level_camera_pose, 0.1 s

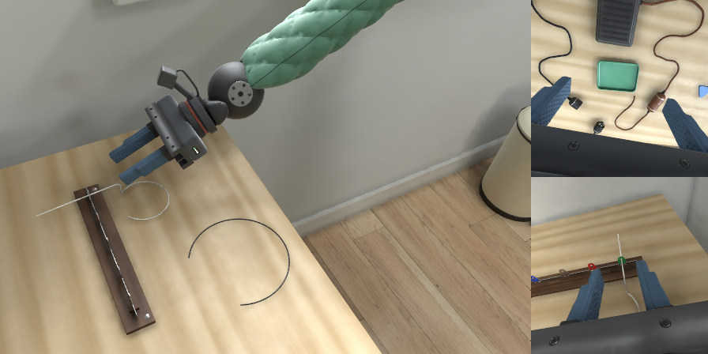R -182 570 529, -81 40 -43, -48 -1 88, 40. L 27 386 -109, 0 100 0, -40 0 92, 110. Camera 1416, 5 74 67, 100 -7 0
R455643382419540457452499588040 L507596223500600500460500592110

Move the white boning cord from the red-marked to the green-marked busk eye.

R457639383420540456452500588040
